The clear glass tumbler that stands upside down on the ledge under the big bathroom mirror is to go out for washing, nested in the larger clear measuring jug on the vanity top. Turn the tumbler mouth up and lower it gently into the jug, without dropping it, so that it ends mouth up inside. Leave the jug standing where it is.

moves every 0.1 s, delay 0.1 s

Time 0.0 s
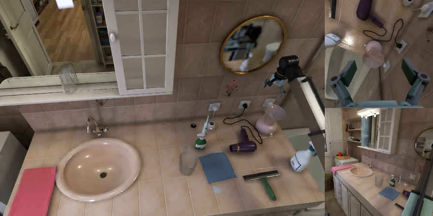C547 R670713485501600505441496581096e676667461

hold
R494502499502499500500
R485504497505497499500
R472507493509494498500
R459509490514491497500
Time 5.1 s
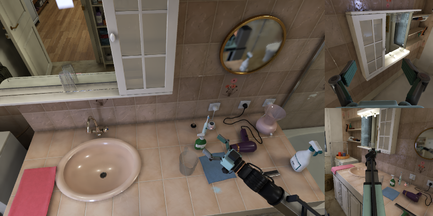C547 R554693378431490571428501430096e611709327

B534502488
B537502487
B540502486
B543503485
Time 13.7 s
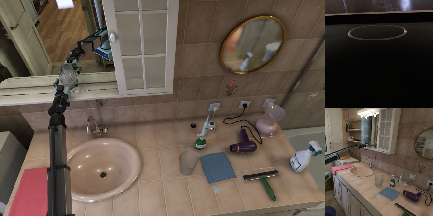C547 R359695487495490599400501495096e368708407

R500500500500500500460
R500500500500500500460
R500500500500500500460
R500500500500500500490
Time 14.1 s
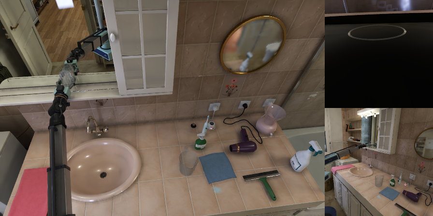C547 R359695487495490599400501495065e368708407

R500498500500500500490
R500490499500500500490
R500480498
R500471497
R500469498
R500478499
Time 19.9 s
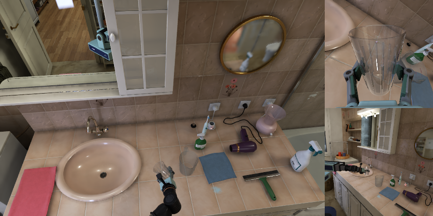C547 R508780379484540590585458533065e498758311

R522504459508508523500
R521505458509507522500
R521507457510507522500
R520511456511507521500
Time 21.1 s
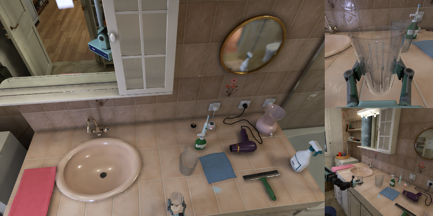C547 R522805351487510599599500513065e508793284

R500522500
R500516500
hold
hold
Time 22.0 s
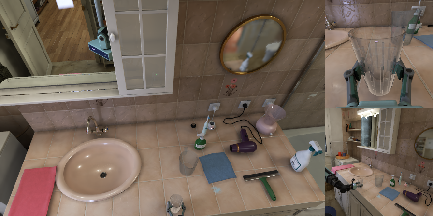C547 R522812351487510599599499513068e508798284

hold
hold
hold
R500498499498501501500
R500495499495503501500
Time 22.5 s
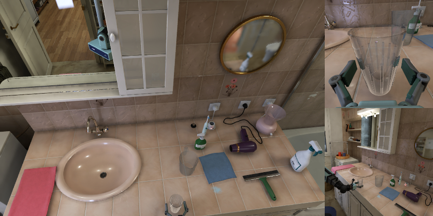C547 R522812351487510599599499513095e508798284

R500490498491505501500
R500485498486507502500
R499481497483508502500
R499479497481510502500
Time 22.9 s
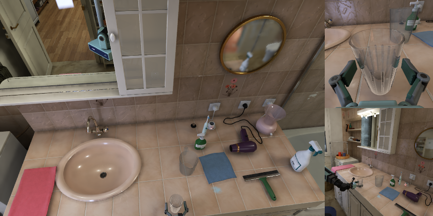C547 R522808351493524597600503506095e504788284

R500478497480510502500
R500477496479511502500
R501477496479511502500
R500477496479511502500
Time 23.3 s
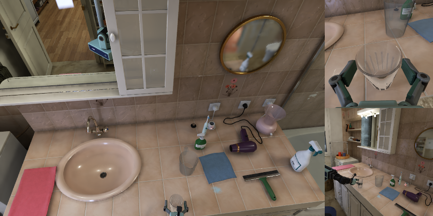C547 R522802350502543590600505495095e498772286

R500477496479511502500
R500477496479511502500
R500477495479511503500
R501477495480511503500
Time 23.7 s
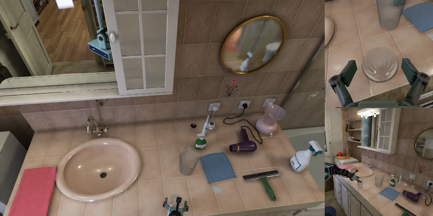C547 R522794348511564576598504483095e494757292

R503478494480512503489
R505480494480512504500
R509484492481513505464
R515488491482513506500
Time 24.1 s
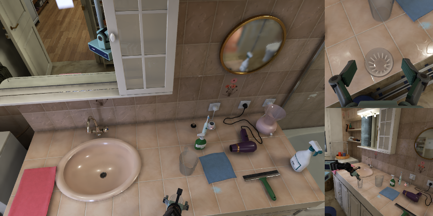C547 R522787346517580558595502469087e494745299

R517492490485513507466
R517495491488511507500
R512498493491508505500
R507499496
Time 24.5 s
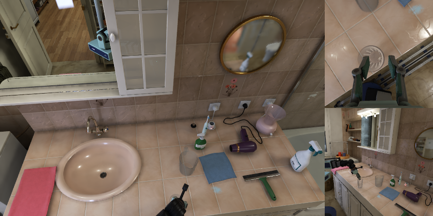C547 R528785343518589542590503456044e499739305

hold
hold
hold
R501507501500500500497
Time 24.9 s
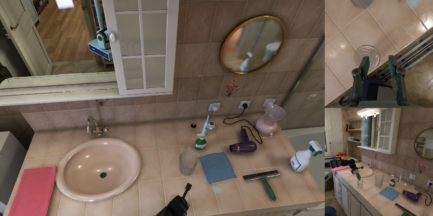C547 R529784343518591538589502454044e500738306

R501514502500500500495
R501521503
R501523503500500500497
R500522503
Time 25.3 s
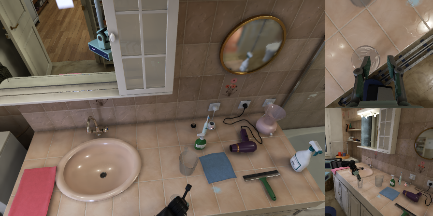C547 R529791344518591538589502454036e500743306

R500519502
R500513501
hold
hold
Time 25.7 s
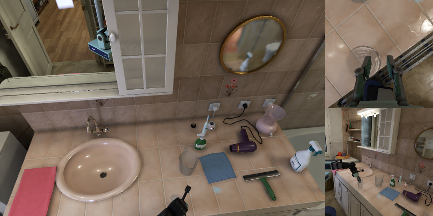C547 R529795344518591538589502454036e500747307

R500500500500500500464
hold
hold
hold
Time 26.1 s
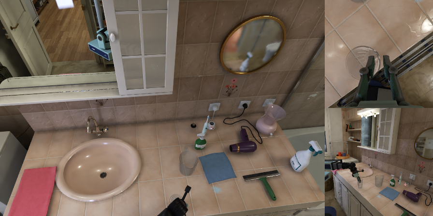C547 R529795344518591538589502454006e500747307

hold
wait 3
R500490500
R500478500
R500460500
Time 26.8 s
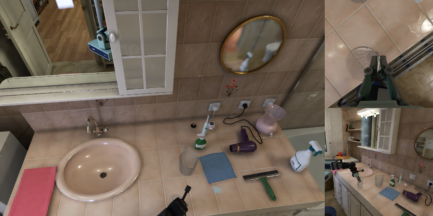C547 R529791344518591538589502454006e500745307

R500447500
R501438502
R501434504
R504436513501501500500
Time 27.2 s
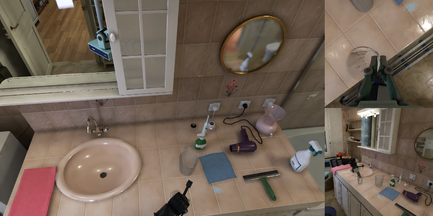C547 R529774345518591538589502454006e501729308

R508440524501502500500
R513449538501503500500
R516459549500503500500
R519470557500504500500
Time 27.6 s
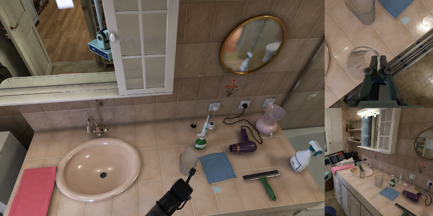C547 R533756355519591538587502451006e505714318

R520480562500504501500
R521488564501505500500
R521493565501504500500
R521498565501504500500
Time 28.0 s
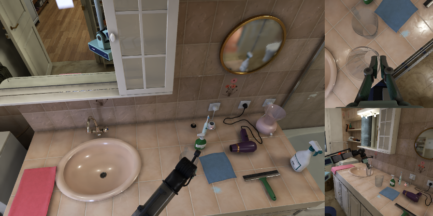C547 R539751375520591537585502447006e511708338

R521500565501504500500
R521502564501505500500
R520502561500505500500
R517502552500504500500
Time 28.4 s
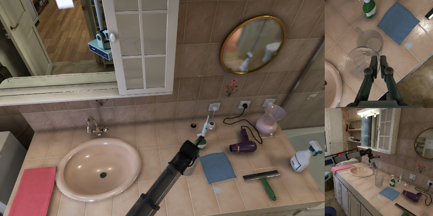C547 R547752399523591535581502442006e518708358

R513501541
R508500524
R504500512
hold
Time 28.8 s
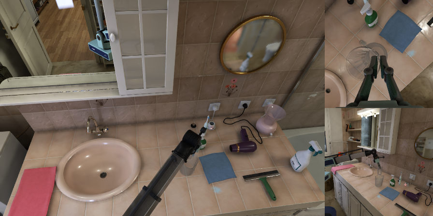C547 R549752407523591535581502441006e521708368

hold
hold
R500509500
R500520500
R500535501
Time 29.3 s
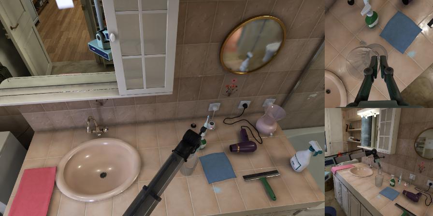C547 R549754407523591535581502441006e521710369

R499545501
R499551501
R499554500
R500554499
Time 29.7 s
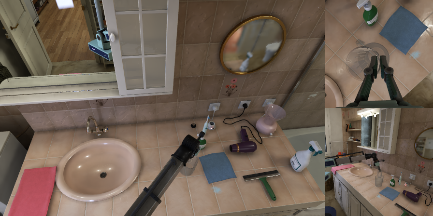C547 R549768408523591535581502441006e521724369

R500552499
R500545499
R500537500
R499529500
